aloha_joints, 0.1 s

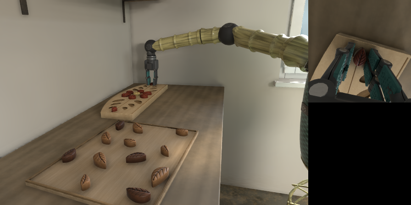R joints 110 50 48 49 117 80 86, 879 -702 47, 1 0 -100, -100 6 -1, 28. Torso joints 479. Base. Camera 465 766 362, 25 -92 -29, -97 -26 -2
[1.926, 0.876, 0.846, 0.861, 2.042, 1.388, 1.493, 0.25, 0.479, 0.000, 0.000, 0.000]

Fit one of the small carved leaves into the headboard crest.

[1.933, 0.877, 0.846, 0.864, 2.041, 1.393, 1.495, 0.32, 0.479, 0.000, 0.000, 0.000]
